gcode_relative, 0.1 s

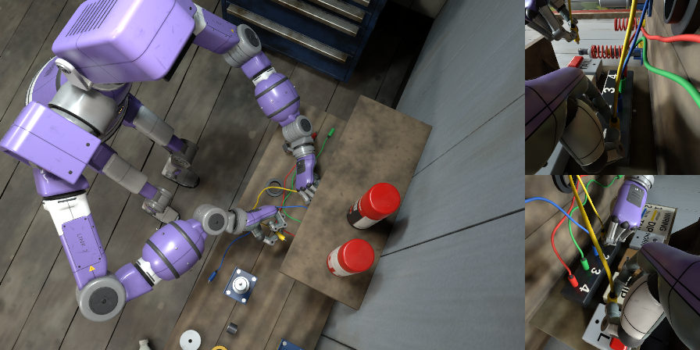R 549 -97 156, 83 -23 -51, 18 97 -14, 1, tips 18 35 107, 20 57 109, 7 45 62, -11 43 56. L 611 68 58, 86 -26 -44, 7 91 -41, 2, tips 18 -34 107, 19 -55 109, 6 -45 62, -11 -43 56. Base. Camera 538 -286 1320, -9 26 -96, 90 43 3

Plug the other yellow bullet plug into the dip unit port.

T1 G91 G1 X0.0 Y0.0 Z0.0 A0.0 B0.0 C0.0 S0.0
T2 G91 G1 X1.1 Y-1.1 Z-0.2 A3.0 B0.1 C-0.1 S0.0
